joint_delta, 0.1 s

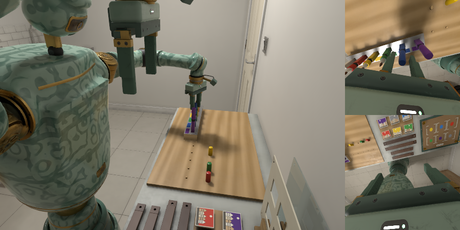R joints 149 36 -96 98 -97 136 -165, 377 -164 478, 0 0 -100, 0 -100 0, 110. L joints 75 82 -67 106 122 -110 -152, 419 464 155, 1 0 -100, -50 -87 0, 38. Torso joints 301. Base. Camera 512 -542 590, -18 88 -43, 98 20 -1

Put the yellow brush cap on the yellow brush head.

R500501500501500500500500 L521501511503533458523500 B500500500
